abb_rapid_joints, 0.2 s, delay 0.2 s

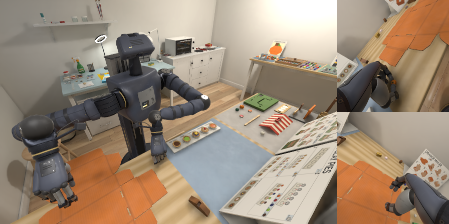R joints 105 118 -75 127 83 -85 29, 311 -520 171, 0 0 -100, 93 -37 0, 39, tips 15 20 125, 23 74 126, 6 74 126, -10 40 66, -21 39 60. L joints 77 -3 -91 111 43 -81 71, 347 -186 4, 0 1 -100, -71 70 0, 3, tips 18 -33 106, 18 -58 107, 6 -44 71, -10 -40 63, -21 -39 57. Torso joints 554. Base. Camera 695 -490 621, -53 63 -57, 78 63 -3
T_ROB_R: MoveAbsJ [105.3,118.2,-75.3,126.8,82.9,-84.8,28.7], vmax, fine, tool0;
T_ROB_R: g_MoveTo 39.3;
T_ROB_R: Set_thumb [15.3,19.6,124.8];
T_ROB_R: Set_index [23.3,73.8,126.0];
T_ROB_R: Set_middle [6.0,74.0,125.6];
T_ROB_R: Set_ring [-10.1,40.4,66.0];
T_ROB_R: Set_little [-21.3,38.7,59.5];
T_ROB_L: MoveAbsJ [77.2,-2.9,-91.2,111.3,43.3,-81.3,70.5], vmax, fine, tool0;
T_ROB_L: g_MoveTo 3.3;
T_ROB_L: Set_thumb [17.5,-32.6,106.0];
T_ROB_L: Set_index [18.3,-58.3,107.4];
T_ROB_L: Set_middle [5.9,-43.6,71.4];
T_ROB_L: Set_ring [-9.6,-39.8,63.1];
T_ROB_L: Set_little [-21.1,-39.2,57.1];
Set_torso [554.3];
Set_base [0.0,0.0,0.0];

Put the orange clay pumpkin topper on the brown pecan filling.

T_ROB_R: MoveAbsJ [105.3,118.0,-74.9,126.7,83.1,-85.2,28.8], vmax, fine, tool0;
T_ROB_R: g_MoveTo 39.4;
T_ROB_R: Set_thumb [15.2,18.9,124.9];
T_ROB_R: Set_ring [-10.0,39.7,65.9];
T_ROB_R: Set_little [-20.7,38.8,58.7];
T_ROB_L: MoveAbsJ [81.3,0.1,-86.2,115.2,49.1,-84.0,69.2], vmax, fine, tool0;
T_ROB_L: g_MoveTo 0.0;
T_ROB_L: Set_thumb [17.4,-35.1,104.9];
T_ROB_L: Set_index [18.6,-53.9,106.6];
T_ROB_L: Set_middle [5.9,-43.7,67.5];
T_ROB_L: Set_ring [-9.6,-39.8,60.8];
T_ROB_L: Set_little [-21.1,-39.2,55.1];
Set_torso [552.2];
